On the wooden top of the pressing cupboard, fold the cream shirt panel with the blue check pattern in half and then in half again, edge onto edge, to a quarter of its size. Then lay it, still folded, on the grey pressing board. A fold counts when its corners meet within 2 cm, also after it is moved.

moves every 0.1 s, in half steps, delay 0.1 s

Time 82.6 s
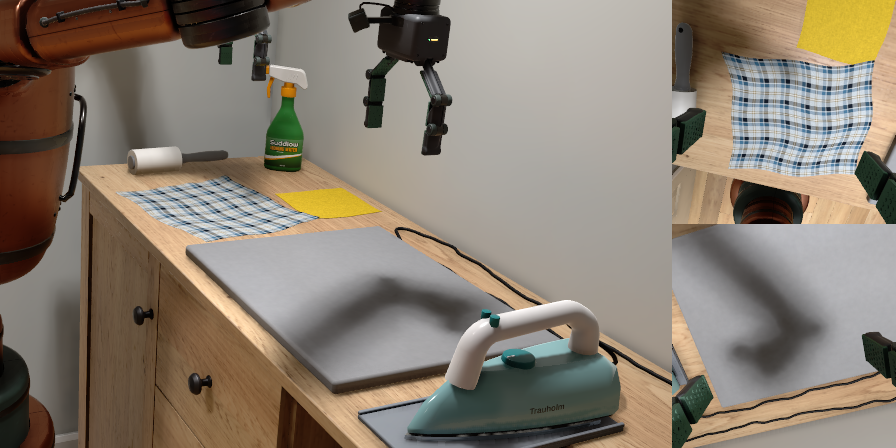C519 R531585599500600500450500587138e470533535 L464589721500600500550500413138e389535769

hold
Le496480496
Le489452491
Le484426483
R498498500 Le482416478
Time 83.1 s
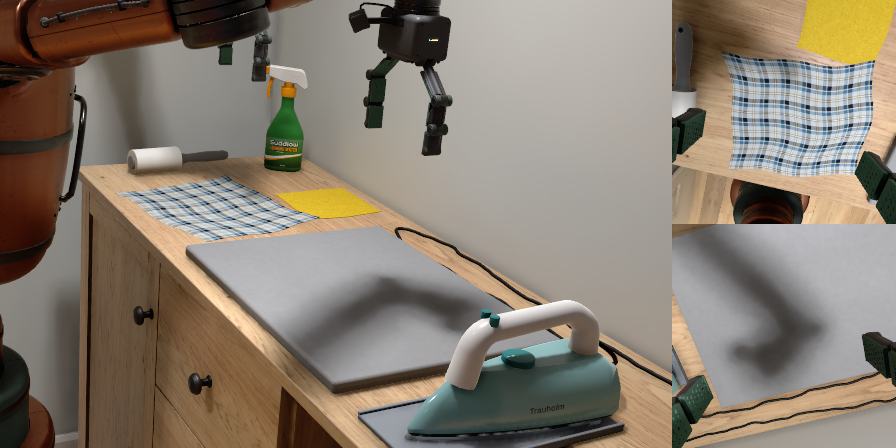C519 R531585599500600500450500587138e470533535 L464589721500600500549500413138e389532769

L498498500e479414474
Le483418470
Le484416463
L498498500e488418457
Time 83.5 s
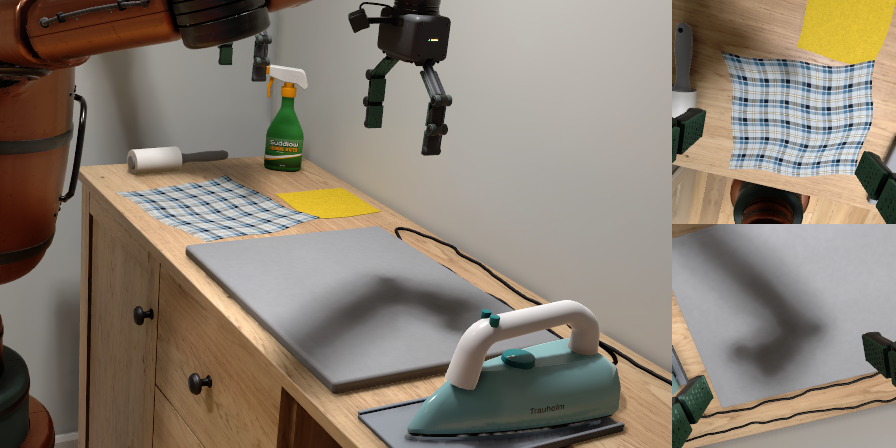C519 R531585599500600500451500587138e470533535 L464589721500600500549500413138e386518765

Le487420453
Le491424449
Le493432448
hold
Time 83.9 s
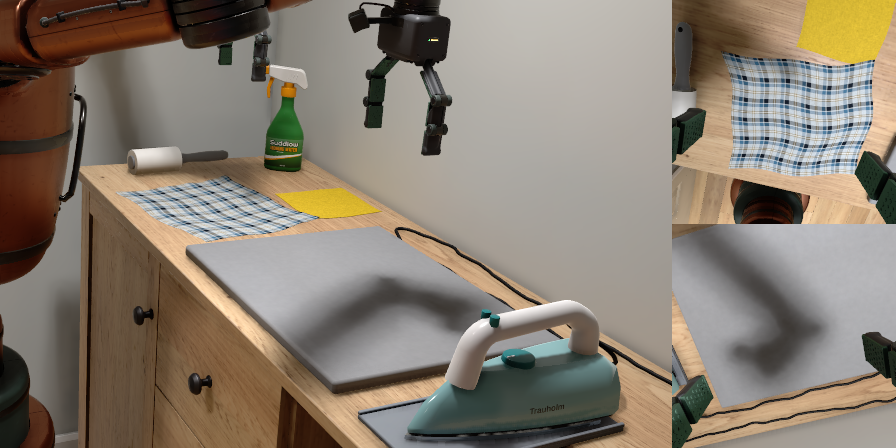C519 R531585599500600500450500587138e470533535 L464589721500600500549500413138e384505757

hold
hold
hold
hold
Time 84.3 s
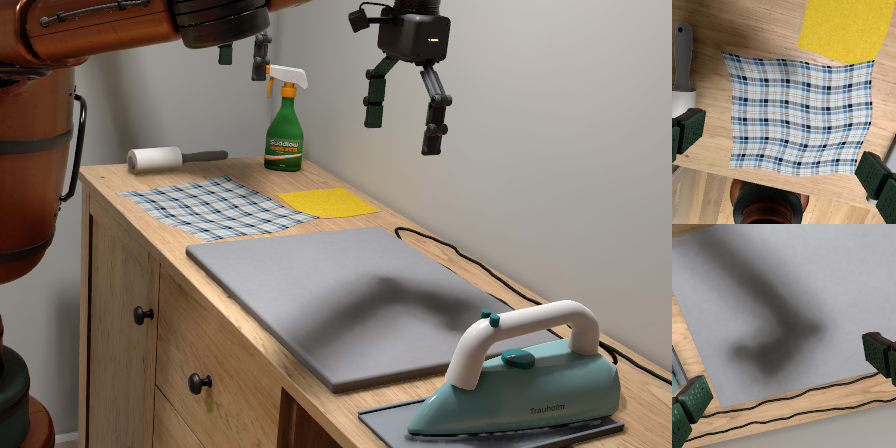C519 R531585599500600500450500587138e470533535 L464589721500600500550500413138e383499753

hold
R480502518500500500497 L498502504500500500497e498496498
R460504540500500500492 L497504508500498500492
R430508569 L495508515500496500500
R410510591500500500493 L496510518500496500491
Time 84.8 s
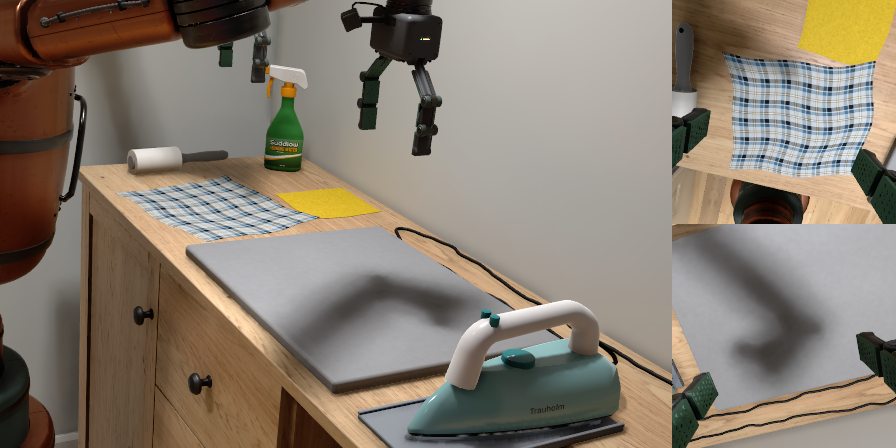C519 R527585602500600500451500587130e470533535 L464590722500600500550500413130e383499753

R396514605 L496512520500494500500
R390516611500502500491 L496514520500494500490
R386518612e526494542 L496516520500494500500
R386518612500502502490e532492555 L494516521500494500490
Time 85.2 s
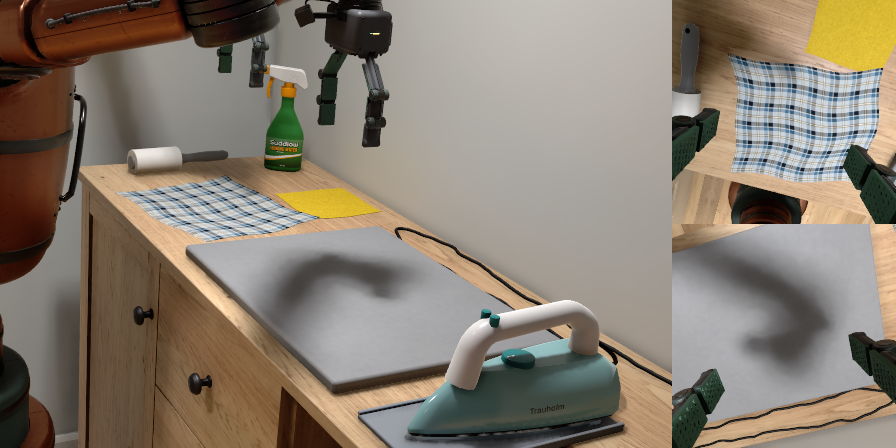C519 R511587620501600499451501587118e472532538 L463592725500600500553500415117e383500754

R386520612 L494518521500492500500
R386522612502500502489 L494520523500492500490
R387522614502500502500 L496520522500492500500
R386522612502500502488 L496520520500492498489
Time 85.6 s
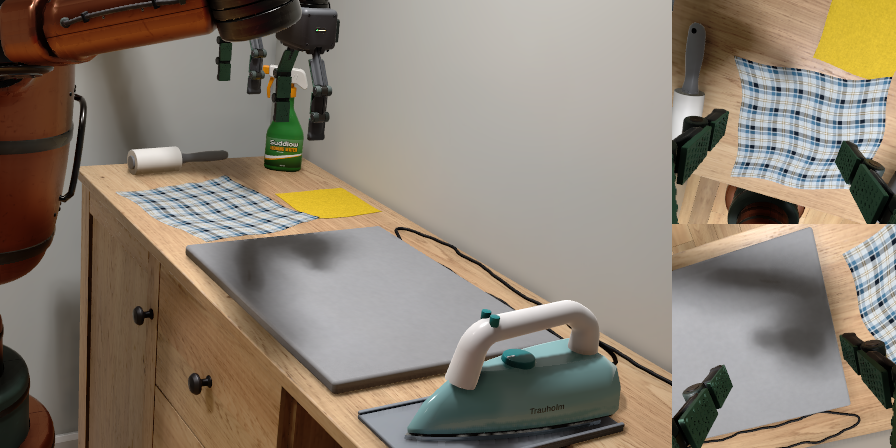C519 R492591638501600499452501588104e478532549 L462595729499600500556500417104e382501756

R386524612e539498607 L496522520500492498500
R388526611502502502487e534496617 L494524521500490500487
R388528611 L494526521500490500500
R388530611502502502486 L494526521500490500485
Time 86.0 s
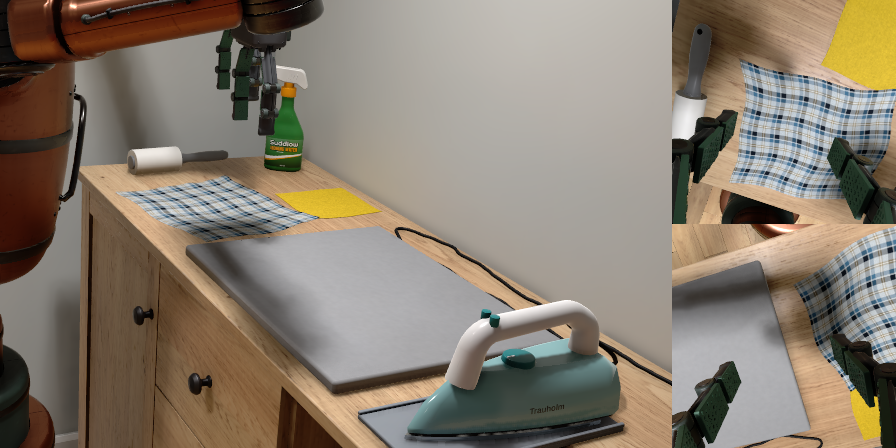C519 R473595657501600499452501588089e485531566 L462599732500600500561500420089e381503758

R388534611 L496530520500488500500
R390536611500502500484 L496532520500488500484
R390538611 L496536520500488500500e502508504
R390542609502502500481 L494538521500488500481
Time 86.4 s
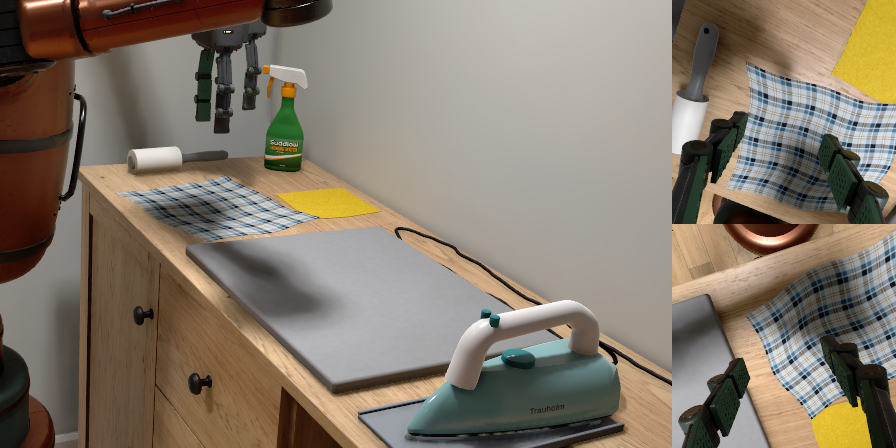C519 R454601676500600499453501588071e488532590 L461604736500600500566500425070e381505759

R392548607502502502500e478516647 L496542520502486500500
R394552605502502502478 L496546520502484500476
R396562603502504502500 L496554518500484498500
R399570600502504500473 L494564519500484500477
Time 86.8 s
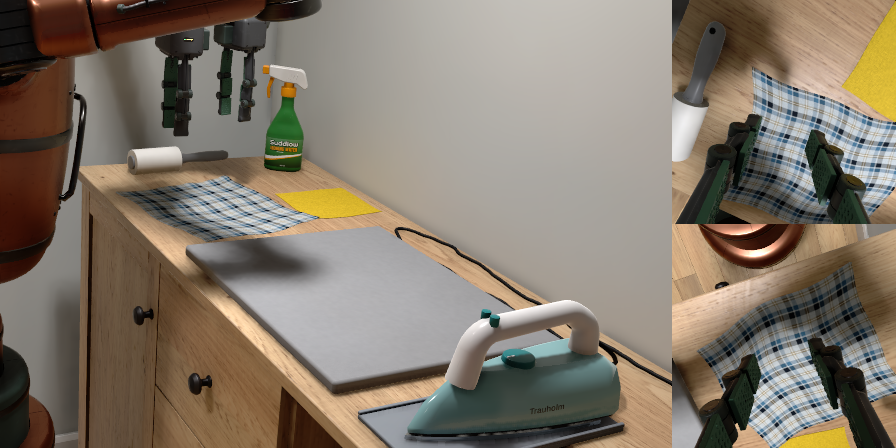C519 R436609694500600499454501589048e485535616 L460611739500600500572500430043e382506760

R407584594 L496576517500484500500
R418596582 L497586514500484500500
R442598560 L497588510e526536503
R464590538 L499580506
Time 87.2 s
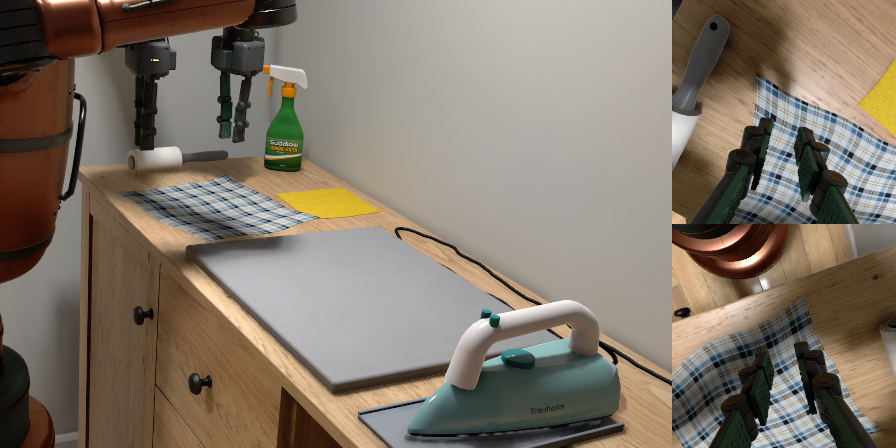C519 R420623709500600498456502590025e476542639 L460624742499600500578500437025e385512762

R484560518 L498554502
hold
hold
R500502498
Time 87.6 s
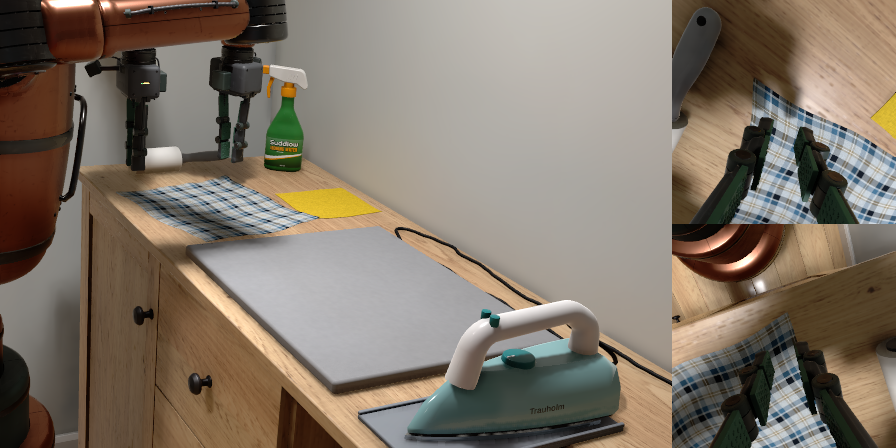C519 R417633713500600499456501590025e473550645 L459633743500600500579500438025e388516762

hold
hold
hold
hold
hold
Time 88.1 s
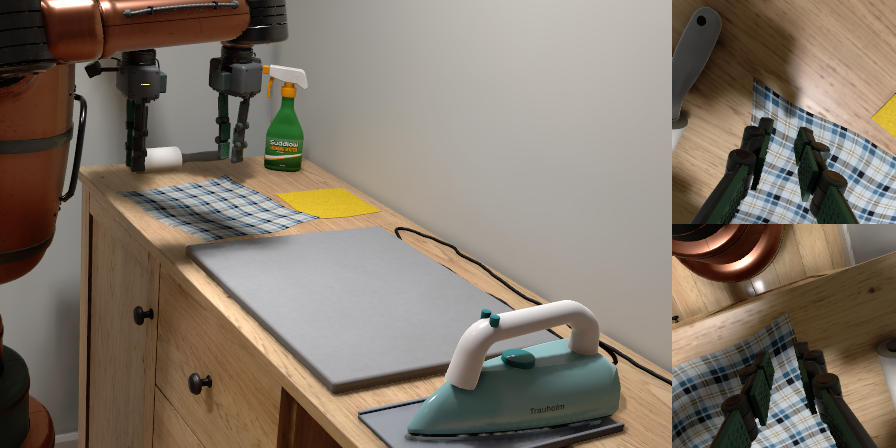C519 R417633713500600499456501590025e473550645 L459633743500600500579500438025e388516762

hold
R504514496502496500500 L491512509500498500500
R505530491502492500500 L480526518
R505548489500488500500 L474546523500496500500
R505556491500486500500e504526498 L478556520500496500500
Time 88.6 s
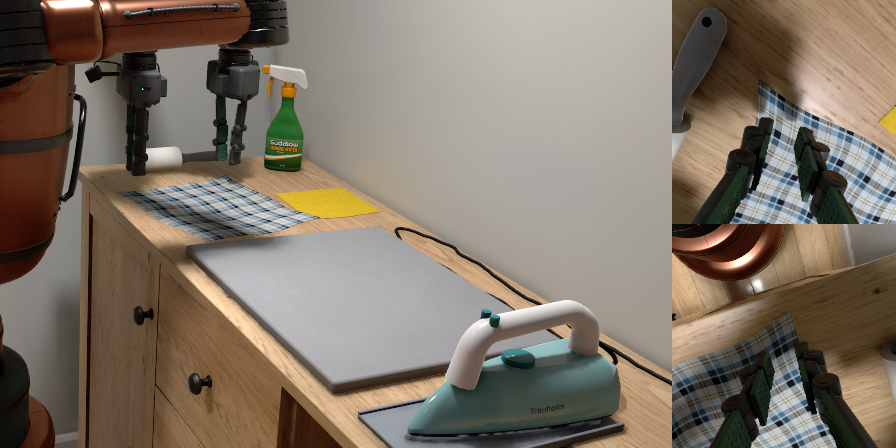C519 R418636712500600500453500588025e474552644 L458636744500600500579500439025e388517763

R501552494500488500500 L487554513
R502544496 L495544507
R500530498 L498530500
R500522498 L500522500e512506495
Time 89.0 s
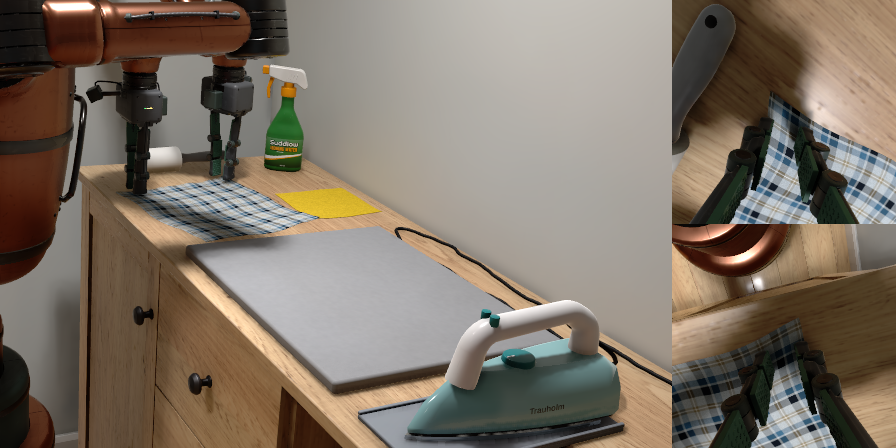C519 R418644711500600500448500586025e474556644 L455644746499600500580500440025e388521765

R500512496 L502512498e511502493
R503508494500500500490 L504508496500498500490e511502493
R505510489500500500490 L507508493500500500490
R507510487498500500490 L509508493500500500490
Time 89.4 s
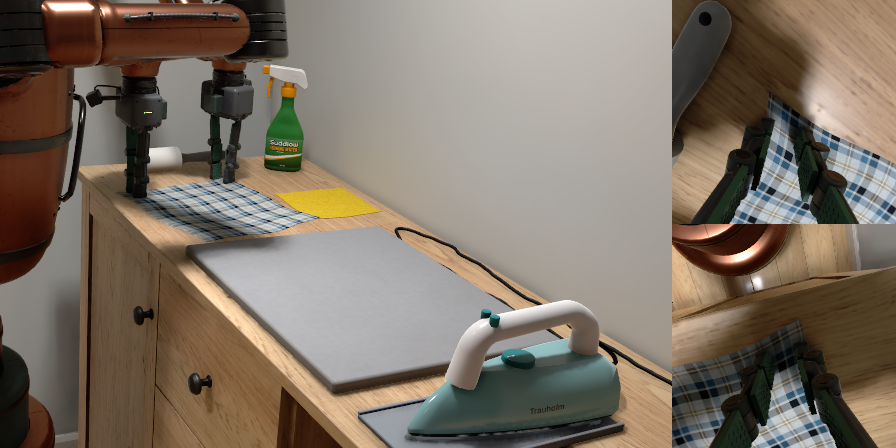C519 R418646711500600500448500585022e474557644 L456646746500600500581500441023e389522764

R507510487498500500490 L509508493500500500490
R507508487498500500493 L507508493500500500493
R505506489500500500495 L507504493500500500493
R505498489 L507498493500500500495
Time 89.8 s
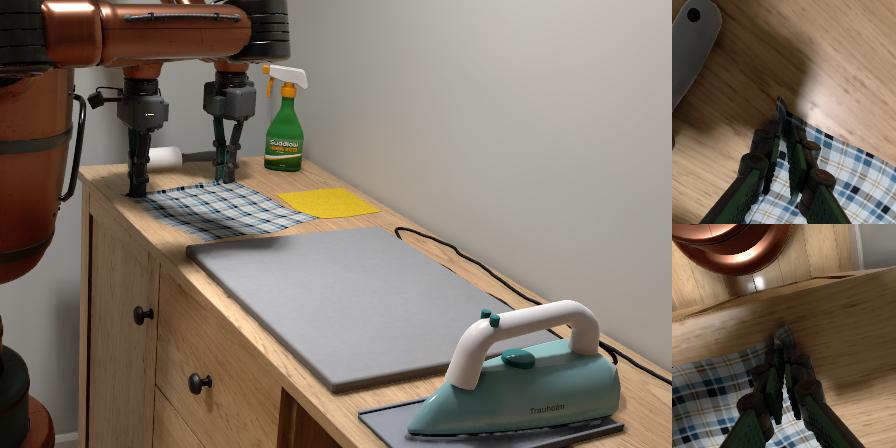C519 R419646709500600500448500585004e475557643 L457646745500600500580500441007e391522763

R507482487500498500500 L509480491500502500500
R512464483500496500500 L515462486500506500500
R520442476500492500500 L524440476500510500500
R529432467500488500500 L531428465500512500500
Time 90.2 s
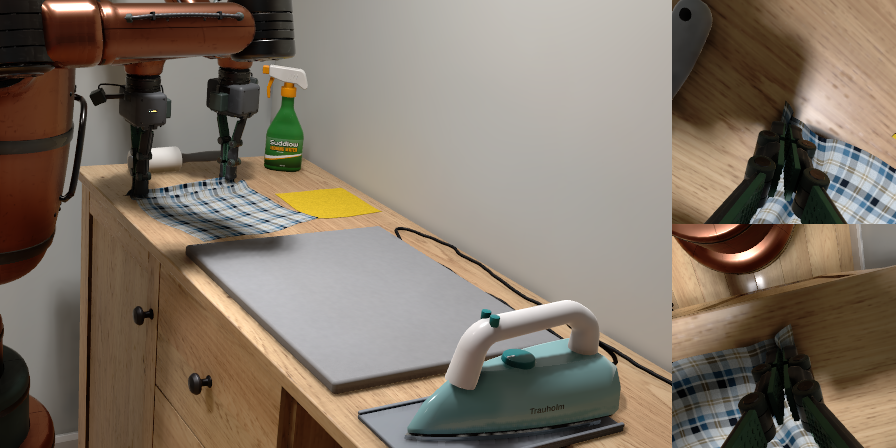C519 R421643707500600500447500585002e476556640 L459643743500600500579500439002e391522763

R536430458498484500500 L540426456500514500500
R543436450498482500500 L545432449500516500500e523476468
R547446443498482500500 L553442443500518500500e532482461
R550456439498484500500 L556452438500516500500e542490456
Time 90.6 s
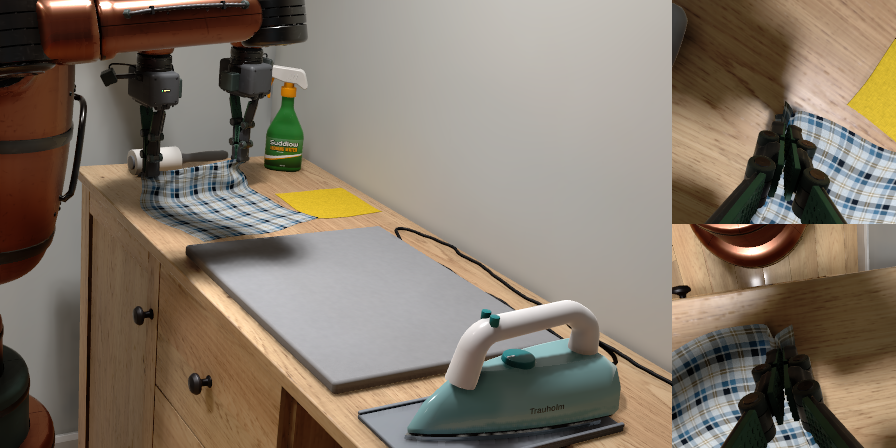C519 R427632700500600500439500579002e481548632 L466631736500600500574500433002e392517759

R550468441498486500500 L556466438500514500500
R547478447498490500500 L551476445500512500500
R531488463 L533488465
R516494480498496500500 L516494480
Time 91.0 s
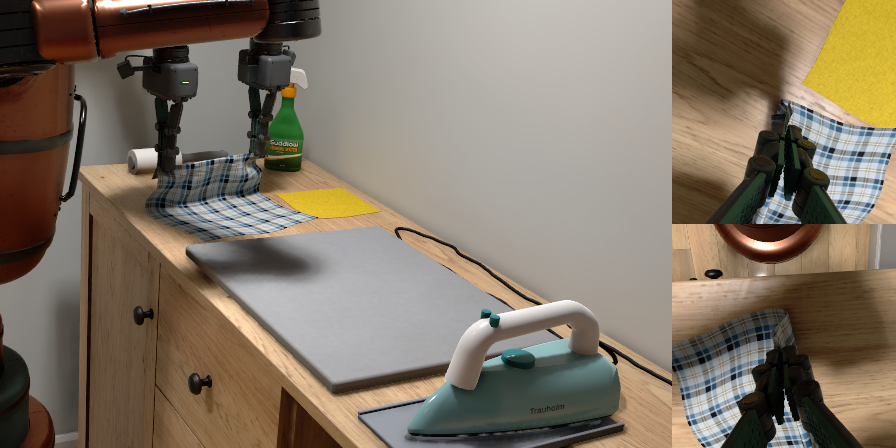C519 R436626691500600500433500575002e485544619 L475625726500600500568500427002e399517752

hold
hold
R498500500500500500500
hold
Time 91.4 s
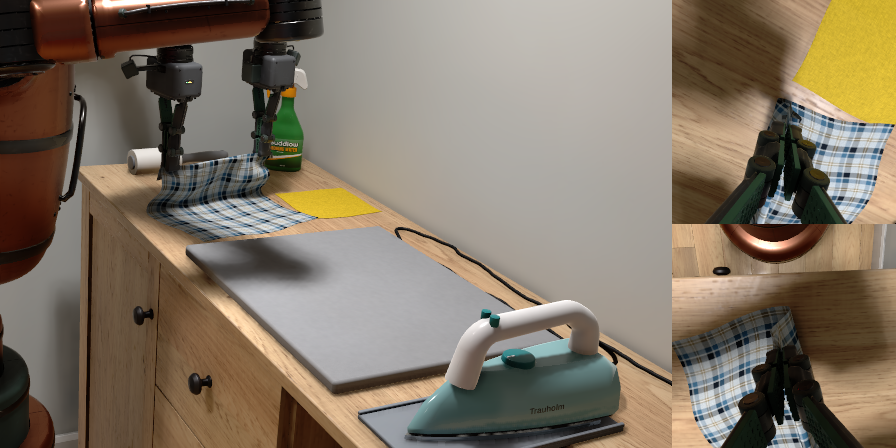C519 R437626689500600500432500574002e486543616 L476625725500600500568500426002e401517751

L500500500
hold
hold
R514502483500496500500 L517502484500504500500
R529504465500492500500 L533504465500508500500
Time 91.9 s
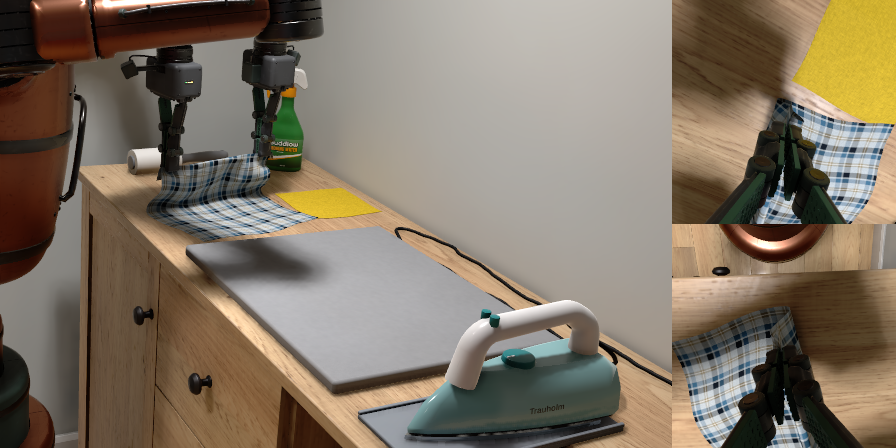C519 R437626689500600500432500574002e486543616 L476625725500600500568500426002e401517751

R545514447500486500500 L551512445500514500500
R552522439500482502500 L560524434502518500500e557530444
R552536437500480500500 L560540434502522498500
R548550441498478500500e513520428 L556552436500522498500
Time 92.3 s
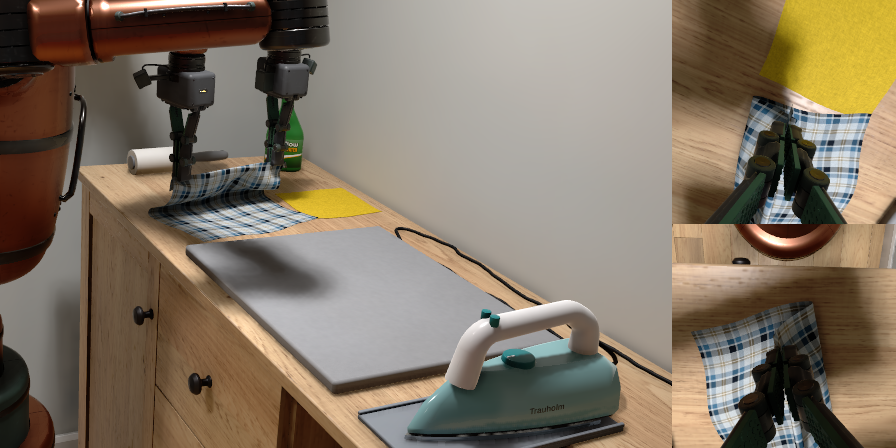C519 R444628681500600500427500568002e489545607 L484627716499600500561500421002e408521745

R541562448498482500500 L549564445500518498500
R534568458498486500500 L540570456500514498500
R523564470 L529566469
R516552478500496500512 L520554480500504498512
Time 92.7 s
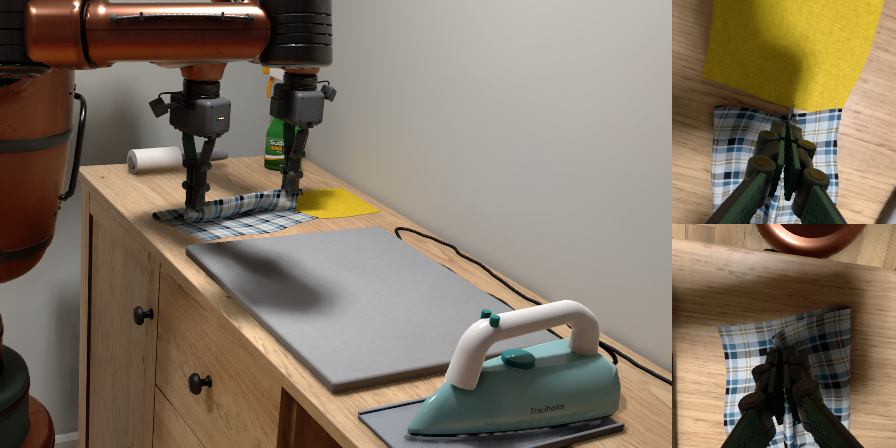C519 R452638673500600500420500560002e491549596 L492638707499600500553500415002e417531737

L511530489
R505512493500500500520 L505514491500500498521
R509502493 L505502489
R517502488500500500504 L508502483500500500506
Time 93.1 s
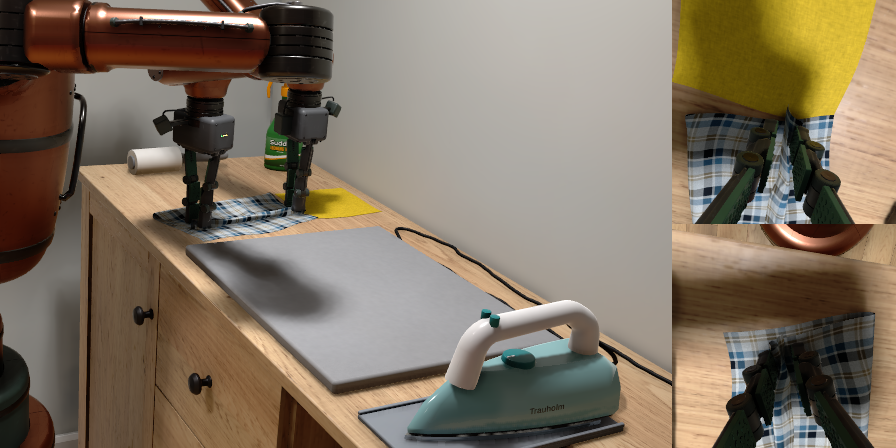C519 R453643670500600500420500559022e491553593 L495643705500600500552500415020e420536734

R526504481 L515504470
R534508475500500500492 L522506462500500500492
R534510475 L522508462e518512462
R530510477 L519510468
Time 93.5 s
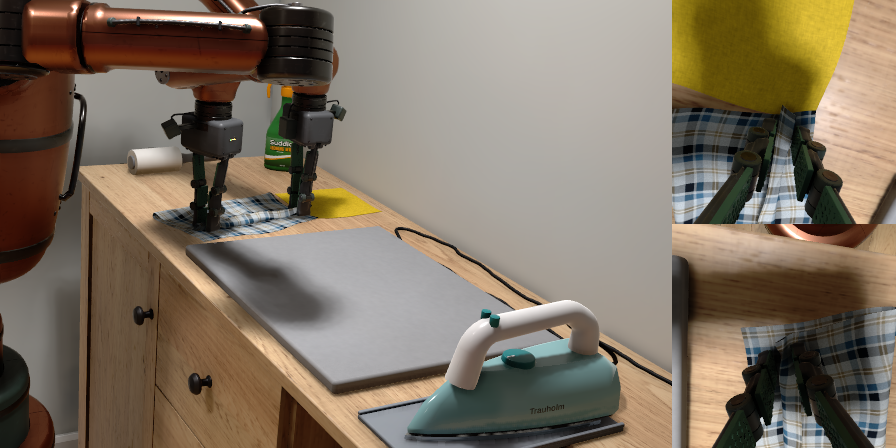C519 R458644667499600500420500559015e491553589 L497644700500600500552500415015e422538731

R521510484 L512510479
L507508487
R504504496
R502502498500500498506 L502500498500500500506
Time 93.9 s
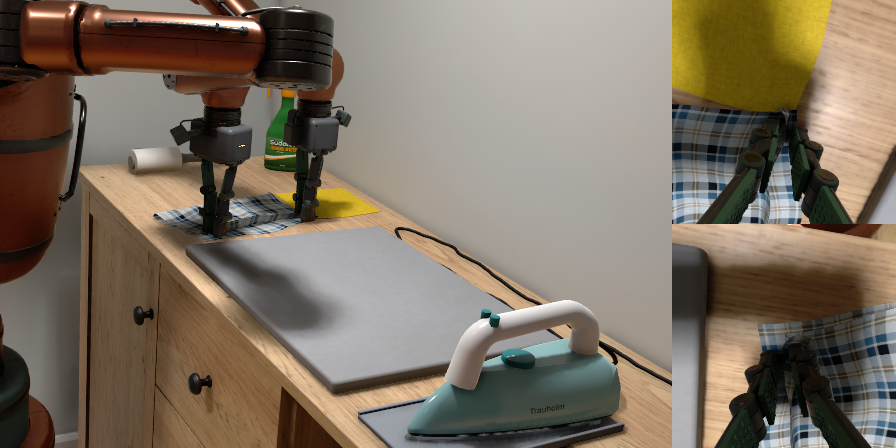C519 R461646665499600500420499559014e491554584 L499646697500600500552500415014e424540726

R502486498 L500486500
R500470498500498498500 L500470500500500500508
R498454502500484500500 L500454500
R494446503500466500500 L498446500500500500505
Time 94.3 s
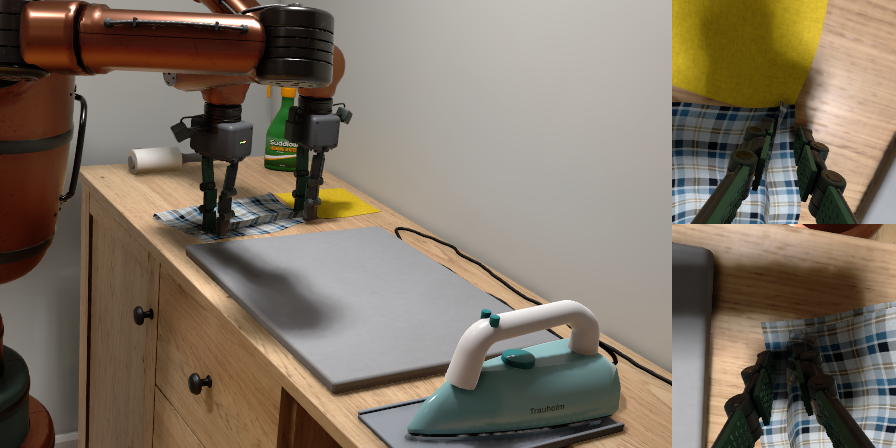C519 R461643664500600500419500559020e491553583 L500643696500600500552500415023e424540726

R492448501500448500500 L498446500
R490450501500436500500e494460505 L500446500500500500506
R484458502500428500500 L500448500
R482466504498424500500 L500452500500500500505e492472499
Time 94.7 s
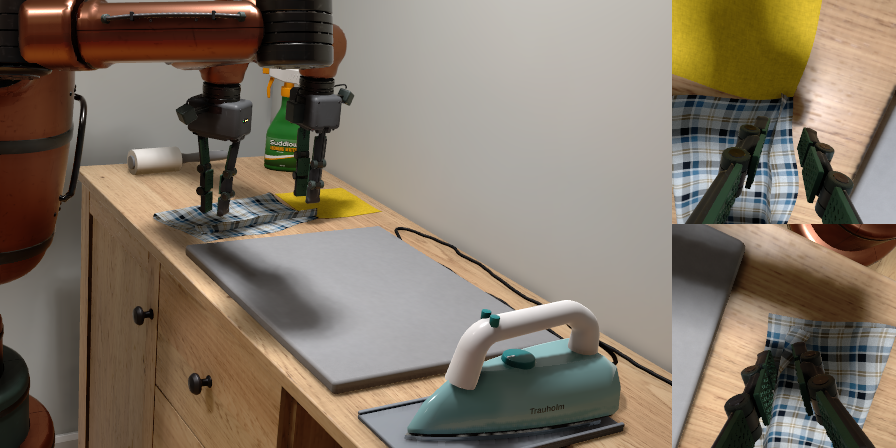C519 R460634665500600500405500532020e491547583 L500634696500600500552500415033e423535727

R480476504498424500500 L498460500e496476496
R482484504500424500500 L500464500500500500505e496478496
R480492502500424500500 L500470500e494482499
R480496502500424500500 L500474500500500500506
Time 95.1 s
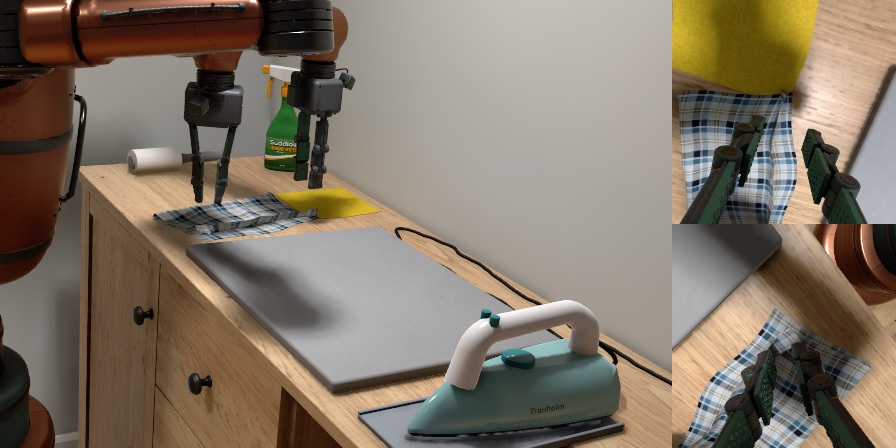C519 R457631665500600500401500489020e490543584 L500627696500600500552500415041e421530727

R482502502500424500500 L500476500
R486506503500428500500 L500482500500500500505
R490510503500436500500 L500488500
R494510501500450500500 L498492500
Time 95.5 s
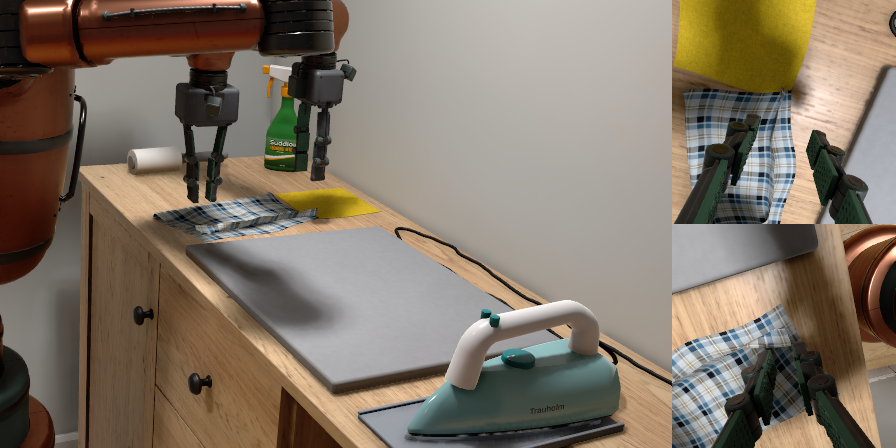C519 R454631666500600500415500448020e490544586 L500624696500600500552500415050e421528727

R496508500500468500500
hold
hold
hold
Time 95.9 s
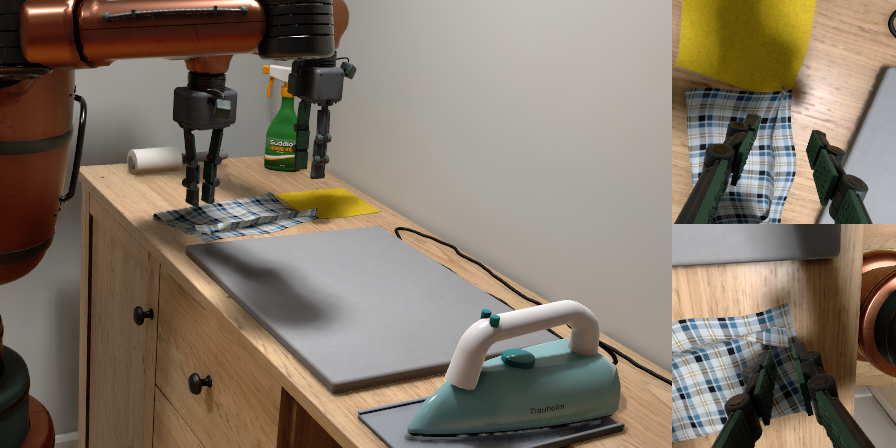C519 R454632666500600500426500433020e491545587 L500623696500600500552500415050e421528727

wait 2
R501500510500500500509 L491506509500522500500
R502500520500500500518 L484514518500544500503
R503502530 L476522526500572500500e488510537
R503506534500500500523 L475524529500590500505
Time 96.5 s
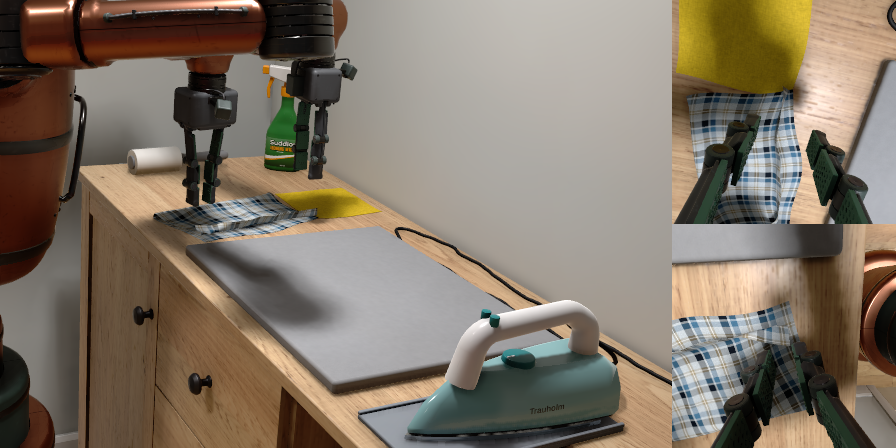C519 R454632667500600500426500433024e491545588 L499624697500600500543500410050e420528729

R505508532 L474526527500602500500
R505512528500500500515 L476528524500606500500
R504514524 L480530522500606500500e492528537
R502518522500500500508e503508514 L484530520500606500503e491530531
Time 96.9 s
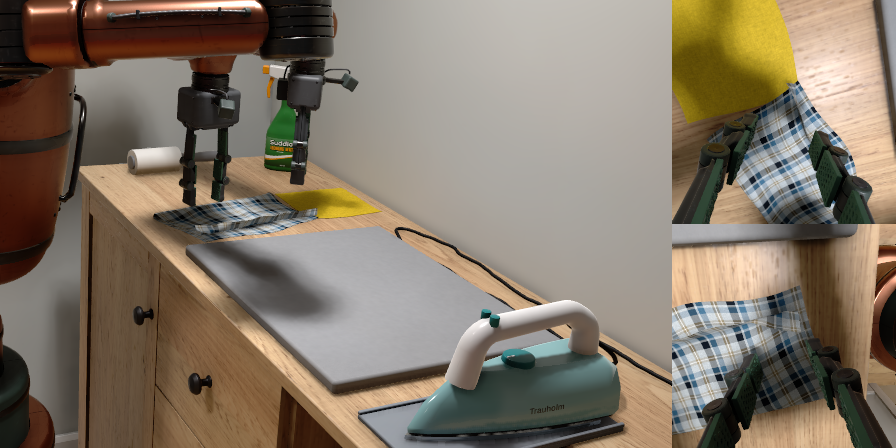C519 R455634672500600500426500433050e491546593 L495628702500600500489500401055e417532737

R502522518e500510518 L485532514500608500500e497530526
R501526514 L487536511500604500500e494534525
R501532510 L491538509500588500500e500534516
R501538506 L493542507500568500500
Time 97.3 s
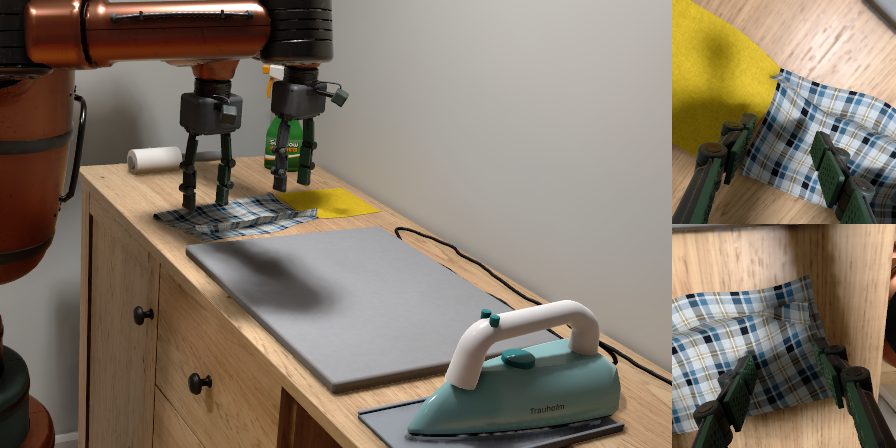C519 R455637676500600500426499433058e491548596 L492634705500600500434500425058e416537742

R502536502 L498540500500542500500
R504534496 L501538492
R507522489 L507530487
R513510485 L509520485
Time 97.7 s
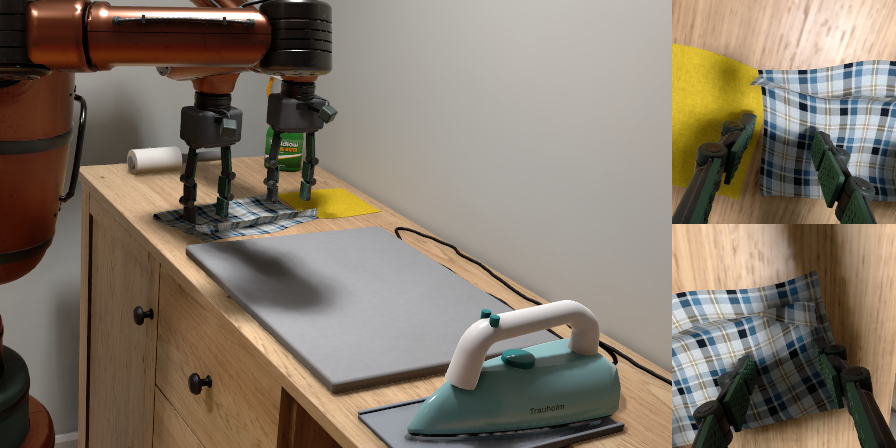C519 R456643676500600500426499433058e491552598 L491641705500600500414500449058e417542743

R516500480 L510510483
R518494478 L510504481
R520492476 L510500479
R520492474 L512500479
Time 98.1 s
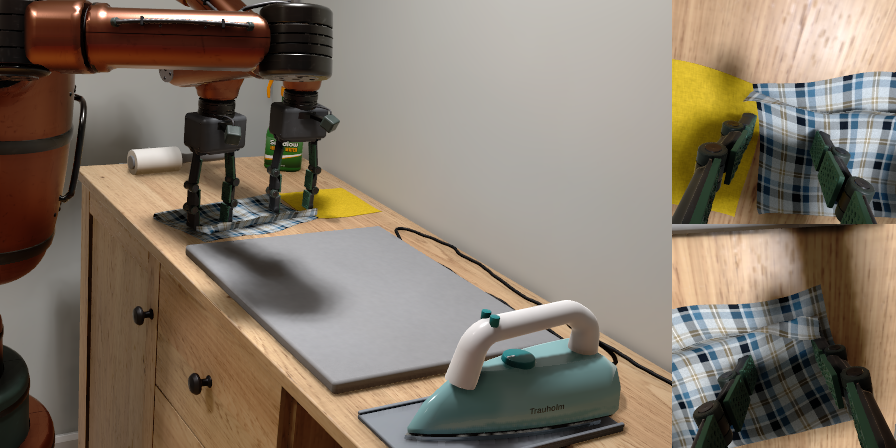C519 R458644673500600500426500433058e491553594 L493643702500600500414500449058e418545740

R520496474 L514500477
R520500474 L514502475
R518506474 L514504475
R516510478 L512506479e512504477
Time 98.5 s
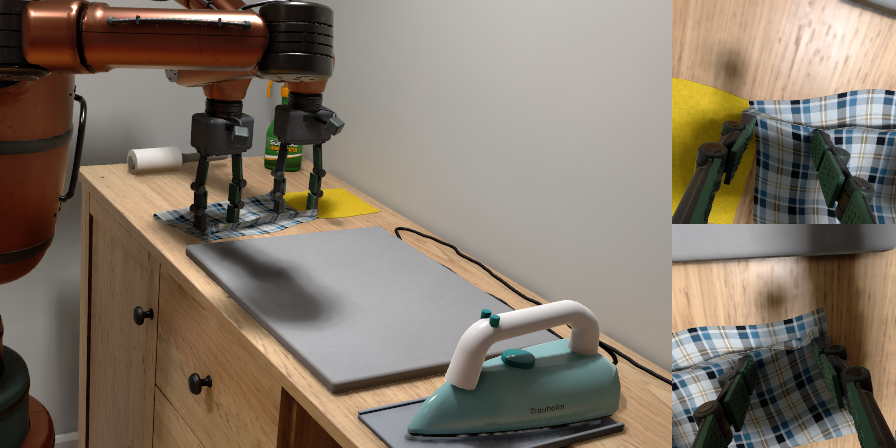C519 R462644669500600500426500433058e491552588 L495644699500600500414500449058e420546737

R511512485 L509510485
R507512491 L505510491
L502510496
hold
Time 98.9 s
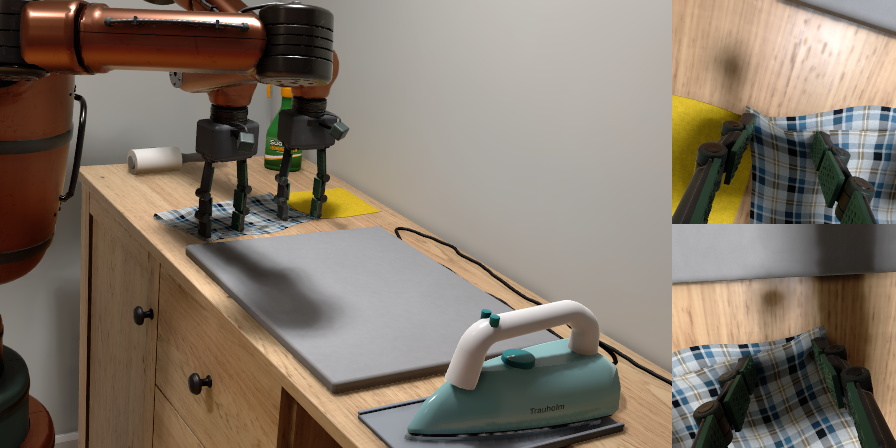C519 R464645666500600500426500433058e491553585 L497645696500600500414500449058e422547734

L498502500
R500502498 L498500500
R500490498 L498488500
R498474498500502500490 L500470500
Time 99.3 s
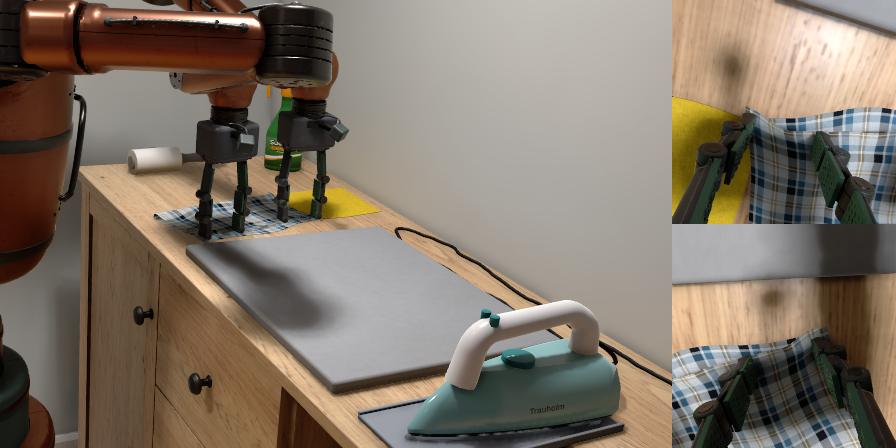C519 R464646666500600500426500433058e491553585 L497645696500600500414500449058e422547734

R486448499500500500490 L504440496
R472430501500500500490e494450503 L505414491e495452494
R452432501500498500467 L511404485e498448484
R438450498 L514412483
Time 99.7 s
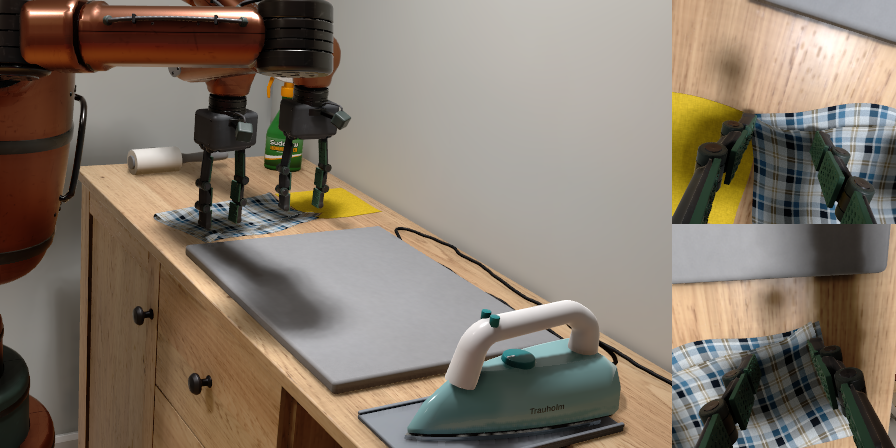C519 R462639666500600500426500433048e491548584 L498638695500600500414500449058e422543734

R448472499 L513440485
L507470491
hold
hold
